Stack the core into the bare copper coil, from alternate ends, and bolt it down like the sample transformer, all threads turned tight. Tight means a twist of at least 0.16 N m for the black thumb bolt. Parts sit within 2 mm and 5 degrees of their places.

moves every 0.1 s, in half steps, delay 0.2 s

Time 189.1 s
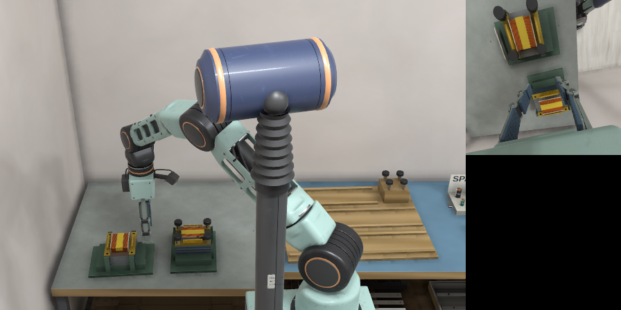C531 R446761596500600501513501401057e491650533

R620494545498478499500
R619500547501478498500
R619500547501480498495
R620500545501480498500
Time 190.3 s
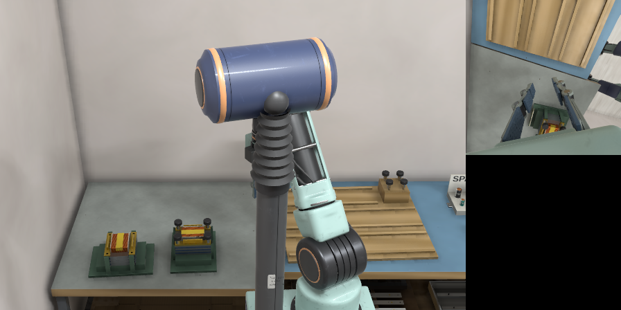C531 R526759626500600500558500419043e526641552

R619500547502480501500
R621502547501480498500
R619502547501478498495
R620500545501478498500
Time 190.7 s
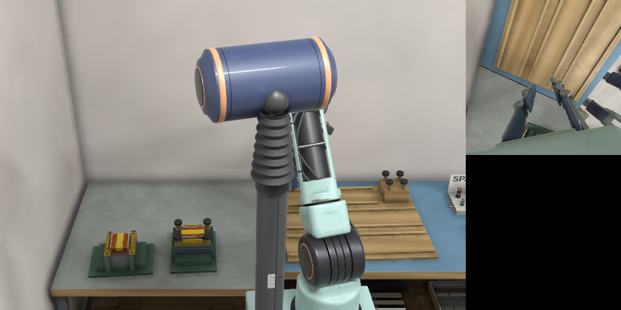C531 R553759636500600500571500429041e537645561

R620500545501480498500
R619500547503480499500
R619502547502478501495
R619500547502478501500
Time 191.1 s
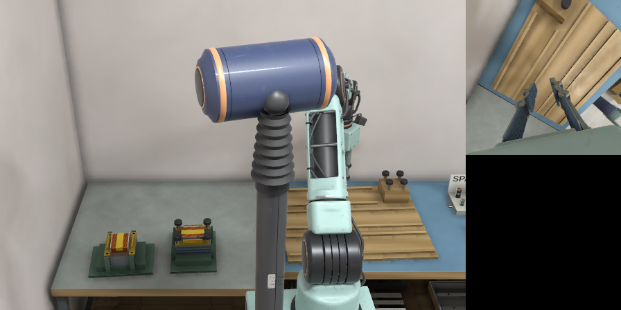C531 R579759646501600501581500442036e552654570

R617502546503480499500
R608504542503482499500
R593506537503482499500
R567512527501488498500
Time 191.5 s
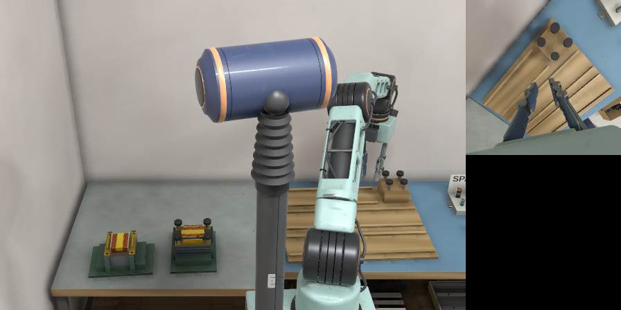C531 R605759655500600501589500455031e568669578

R541514517501494498500
R517508511503496499500
hold
hold
